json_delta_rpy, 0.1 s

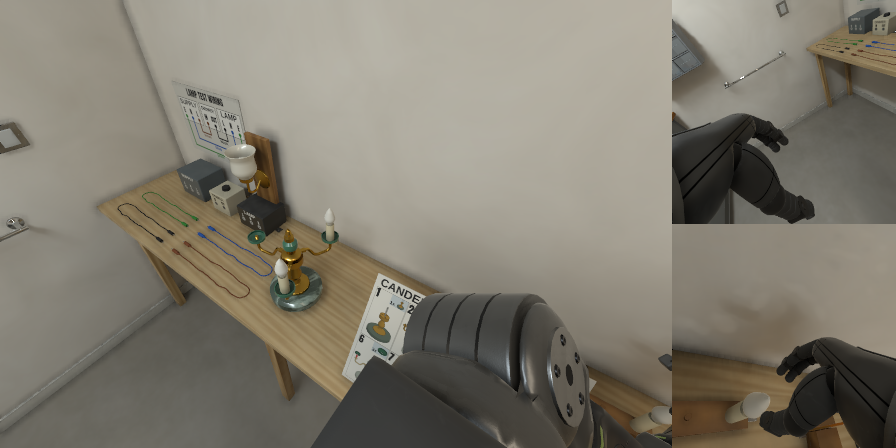R -327 -634 954, 0 0 -100, -52 -86 0, 43, tips 13 12 104, 20 67 105, 5 68 105, -8 34 55, -18 33 50. L 401 301 1098, 0 -28 -96, -100 -1 0, 65, tips 13 -1 104, 20 -78 106, 5 -78 105, -8 -34 55, -18 -33 50. Base. Head -53 41. Camera 100 -66 1595, 46 -60 -66, -79 -61 0

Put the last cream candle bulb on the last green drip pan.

{"right": {"position": {"x": 0.3, "y": 0.0, "z": -8.9}, "grip": 0.54}}
